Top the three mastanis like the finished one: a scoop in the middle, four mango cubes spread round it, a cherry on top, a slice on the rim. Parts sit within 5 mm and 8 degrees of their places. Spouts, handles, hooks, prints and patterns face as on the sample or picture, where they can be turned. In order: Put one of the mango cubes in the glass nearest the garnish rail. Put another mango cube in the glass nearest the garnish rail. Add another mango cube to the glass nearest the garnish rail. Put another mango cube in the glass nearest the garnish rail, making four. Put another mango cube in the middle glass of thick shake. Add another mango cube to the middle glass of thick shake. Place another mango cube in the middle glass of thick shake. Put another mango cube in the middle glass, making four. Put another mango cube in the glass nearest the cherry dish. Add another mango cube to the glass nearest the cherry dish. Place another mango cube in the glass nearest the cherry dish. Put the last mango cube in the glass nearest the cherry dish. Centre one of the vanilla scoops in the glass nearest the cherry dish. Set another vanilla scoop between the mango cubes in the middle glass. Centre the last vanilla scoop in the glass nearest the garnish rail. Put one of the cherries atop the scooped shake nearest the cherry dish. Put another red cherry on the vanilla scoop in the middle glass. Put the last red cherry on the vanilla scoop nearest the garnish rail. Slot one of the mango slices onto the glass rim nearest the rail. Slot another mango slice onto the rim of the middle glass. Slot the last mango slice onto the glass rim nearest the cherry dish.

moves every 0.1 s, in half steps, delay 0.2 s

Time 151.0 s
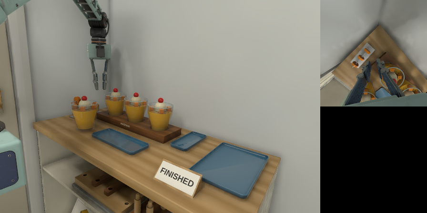C515 R434539485502600502590498543022e427447399

R480524514499464501500
R482524513500464500500
R482524513500464500500
R483520511499468501500
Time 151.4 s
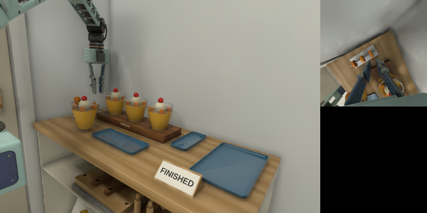C515 R430545488501600501575499566022e427452402

R489516509499478501500
R493510507500484500500
R497504503
hold
